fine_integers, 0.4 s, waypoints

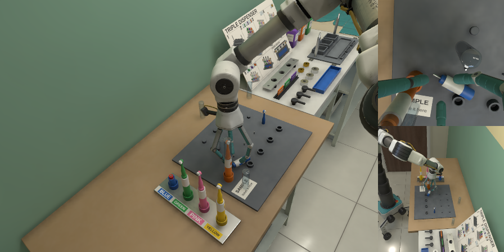R 219 -548 908, -6 9 -99, -87 -49 1, 42, tips 0 -27 200, 24 14 200, -24 14 200. Base. Camera 283 50 1610, 8 -74 -67, -99 0 -11
21865,-54772,90831,-26654,15686,1443,4230,0,-2740,19955,2421,1380,19986,-2358,1391,19951,0,0,0

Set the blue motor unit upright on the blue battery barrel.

21905,-54772,87342,-26572,15799,1450,4185,0,-2735,19958,2410,1382,19992,-2379,1394,19957,-16,-1,1
